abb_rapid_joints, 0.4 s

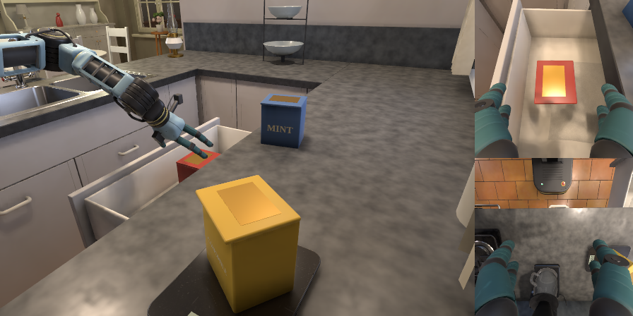R joints 130 3 -107 61 131 -98 -34, 475 13 1196, 0 0 -100, 0 100 0, 112, tips 19 -66 131, 19 66 131, -19 66 131, -19 -66 131. L joints 91 112 -109 115 -137 80 14, 288 642 916, 1 61 -79, 100 0 1, 112, tips 19 75 126, 19 -75 125, -19 -75 125, -19 76 126. Torso joints 700. Camera 834 44 1283, -47 75 -46, 85 52 -2
T_ROB_R: MoveAbsJ [129.7,2.8,-106.6,61.4,131.1,-98.0,-34.4], vmax, fine, tool0;
T_ROB_R: g_MoveTo 111.7;
T_ROB_R: Set_thumb [18.6,-65.8,131.2];
T_ROB_R: Set_index [18.6,65.7,131.2];
T_ROB_R: Set_middle [-18.6,65.7,131.2];
T_ROB_R: Set_ring [-18.6,-65.7,131.2];
T_ROB_L: MoveAbsJ [90.9,112.2,-108.5,115.5,-136.7,79.8,13.8], vmax, fine, tool0;
T_ROB_L: g_MoveTo 111.7;
T_ROB_L: Set_thumb [18.5,75.3,125.5];
T_ROB_L: Set_index [18.6,-75.5,125.2];
T_ROB_L: Set_middle [-18.6,-75.2,125.4];
T_ROB_L: Set_ring [-18.6,75.8,125.7];
Set_torso [699.8];

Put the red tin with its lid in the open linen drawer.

T_ROB_R: MoveAbsJ [129.6,2.9,-106.6,61.7,131.0,-97.8,-34.3], vmax, fine, tool0;
T_ROB_L: MoveAbsJ [94.5,114.5,-102.0,118.0,-133.3,87.3,7.3], vmax, fine, tool0;
T_ROB_L: Set_thumb [18.7,75.2,126.1];
T_ROB_L: Set_middle [-18.6,-75.0,125.9];
T_ROB_L: Set_ring [-18.6,75.5,125.9];
Set_torso [701.4];
